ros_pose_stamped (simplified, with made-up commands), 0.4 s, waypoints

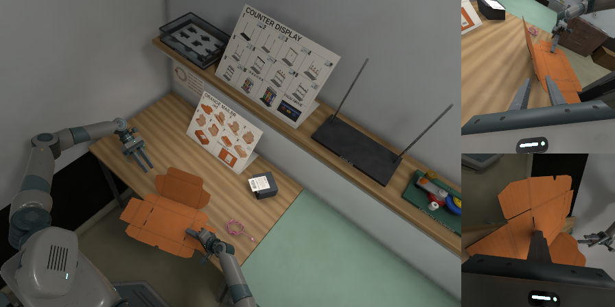R 525 -16 838, -1 83 -56, -1 56 83, 0. L 602 341 939, -5 -84 -54, -86 -24 46, 40. Base. Camera 145 -397 2308, 49 30 -82, 64 -76 11
right_pose: {position: {x: 0.5250, y: -0.0163, z: 0.8376}, orientation: {x: 0.006, y: -0.884, z: -0.468, w: 0.004}}
right_gripper: {position: 0.0000}
left_pose: {position: {x: 0.6021, y: 0.3415, z: 0.9389}, orientation: {x: 0.758, y: -0.444, z: 0.215, w: 0.428}}
left_gripper: {position: 0.0400}
base: {forward: 0.0000, left: 0.0000, turn_left: 0.000}

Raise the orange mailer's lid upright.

right_pose: {position: {x: 0.5250, y: -0.0174, z: 0.8318}, orientation: {x: 0.005, y: -0.887, z: -0.462, w: 0.005}}
right_gripper: {position: 0.0001}
left_pose: {position: {x: 0.6009, y: 0.2738, z: 0.8918}, orientation: {x: 0.782, y: -0.401, z: 0.194, w: 0.437}}
